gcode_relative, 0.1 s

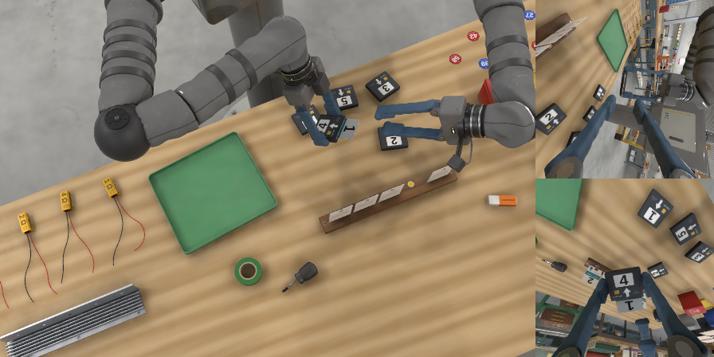R 429 -68 175, 38 13 -92, -57 82 -12, 64. L 510 25 221, -69 -61 -40, -40 -14 91, 35. Camera 889 -385 1257, -36 12 -92, 53 84 -10

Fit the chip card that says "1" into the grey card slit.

T1 G91 G1 X-5.8 Y-17.2 Z-6.1 A0.0 B1.5 C-1.7 S54.1
T2 G91 G1 X7.8 Y11.4 Z8.5
